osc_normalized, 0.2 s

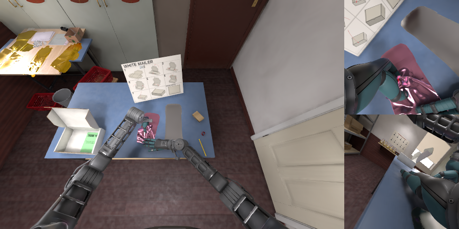R 377 113 730, 6 37 -93, 14 92 38, 30, tips 56 104 75, 27 143 97, 3 154 101, -18 144 98. L 493 186 802, -50 4 -87, -86 6 50, 16, tips 15 -24 124, 16 -65 124, 6 -44 74, -10 -40 66. Base. Head 0 64. Camera 222 0 1594, 44 0 -90, 0 -100 0

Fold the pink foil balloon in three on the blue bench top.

[0.000, 0.000, 0.000, 0.000, 0.000, 0.000, 0.70, 0.000, 0.000, 0.000, 0.000, 0.000, 0.000, 0.000, 0.000, 0.000, 0.002, 0.006, -0.001, 0.041, -0.004, 0.063, 0.000, 0.000, 0.000, 0.44, 0.000, 0.000, 0.000, 0.000, -0.006, -0.001, 0.000, 0.000, 0.000, 0.000, 0.000, 0.000, 0.000, 0.000, 0.000, 0.000, 0.000]
